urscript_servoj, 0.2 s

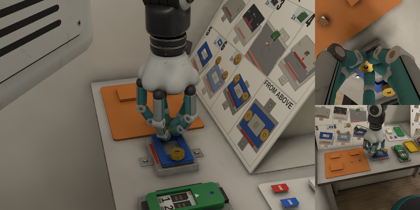R joints 5 57 110 0 13 140, 512 -37 43, 1 0 -100, -81 -58 0, 18, tips 0 -14 144, 12 -4 144, 10 11 145, -10 19 147, -11 -13 144. Torso joints 851. Camera -45 -233 427, 81 31 -50, 36 -93 -1
servoj([0.0828, 0.9879, 1.9157, 0.0023, 0.2295, 2.4362])
rq_move(226)
set_thumb([0.000, -0.014, 0.144])
set_index([0.012, -0.004, 0.144])
set_middle([0.010, 0.011, 0.145])
set_ring([-0.010, 0.019, 0.147])
set_little([-0.011, -0.013, 0.144])
set_torso([0.851])

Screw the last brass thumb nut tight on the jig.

servoj([0.0826, 0.9885, 1.9154, 0.0022, 0.2305, 2.4373])
rq_move(251)
set_thumb([0.000, -0.001, 0.135])
set_index([0.002, 0.005, 0.137])
set_middle([-0.015, 0.000, 0.128])
set_ring([-0.001, -0.014, 0.126])
set_little([0.010, 0.005, 0.126])
